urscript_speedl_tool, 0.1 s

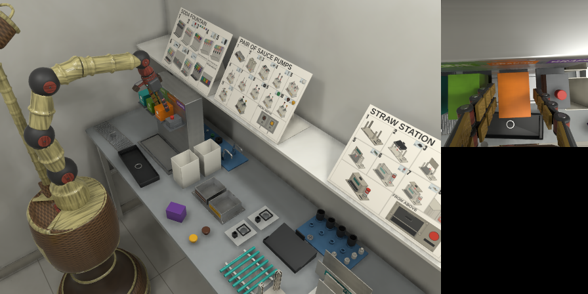R -304 1057 1547, 21 97 15, 61 -1 -79, 65. Base. Camera 1398, -1 65 76, 100 2 0

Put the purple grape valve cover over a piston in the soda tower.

speedl(in_tool([-0.041, 0.106, -0.105, 0.00, -0.10, 0.29]), a=5)
rq_move(129)
set_base([0.000, 0.000, 0.00])
